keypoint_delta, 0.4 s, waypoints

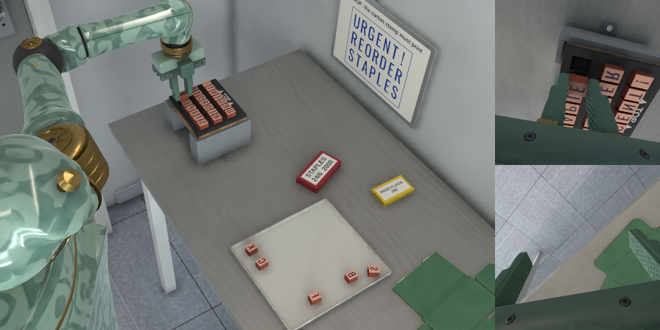R 105 804 143, 0 100 0, 2 0 100, 110. L -148 944 1063, 1 100 0, 85 -1 53, 21. Base. Camera 1066, 0 75 66, 100 0 0

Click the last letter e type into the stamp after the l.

R500500500 L500510501482501488517501510 B500500500
